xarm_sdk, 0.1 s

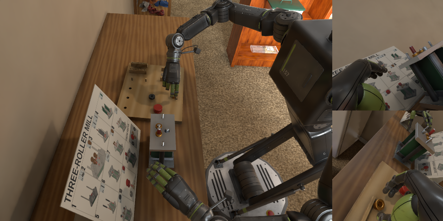R 462 -240 66, 0 0 -100, 22 98 0, 37, tips 15 21 124, 23 73 126, 6 73 125, -10 40 66, -21 39 60. L 581 206 107, 44 -67 -60, -42 44 -80, 96, tips 15 12 123, 21 -106 124, 4 -106 125, -13 -107 122, -28 -104 102. Base. Camera 668 555 839, -14 -65 -74, -99 16 5
right.set_servo_cartesian([461.8, -239.5, 66.2, -180.0, 0.2, 167.5])
right.set_gripper_position(327)
right.move_thumb(14.9, 21.1, 124.2)
right.move_index(23.4, 73.1, 125.7)
right.move_middle(6.4, 72.9, 125.3)
right.move_ring(-9.6, 40.2, 66.3)
right.move_little(-21.3, 39.4, 59.6)
left.set_servo_cartesian([580.9, 205.9, 107.0, -126.8, -5.2, -143.0])
left.set_gripper_position(850)
left.move_thumb(15.0, 12.0, 123.1)
left.move_index(21.1, -105.7, 124.2)
left.move_middle(4.0, -106.2, 125.3)
left.move_ring(-12.5, -106.9, 121.5)
left.move_little(-28.1, -104.4, 102.2)
base.move(0.0, 0.0, 0.0)

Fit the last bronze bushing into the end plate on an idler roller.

right.set_servo_cartesian([461.6, -238.9, 48.0, -180.0, 0.2, 167.5])
right.set_gripper_position(335)
right.move_thumb(14.7, 20.4, 125.0)
right.move_index(23.4, 73.3, 125.7)
right.move_middle(6.4, 73.0, 125.3)
right.move_ring(-9.6, 40.2, 66.5)
right.move_little(-21.1, 39.4, 59.6)
left.set_servo_cartesian([581.2, 205.8, 106.8, -126.8, -5.2, -143.1])
left.move_thumb(15.0, 11.9, 123.1)
left.move_index(21.1, -105.6, 124.2)
base.move(0.0, 0.1, 0.0)
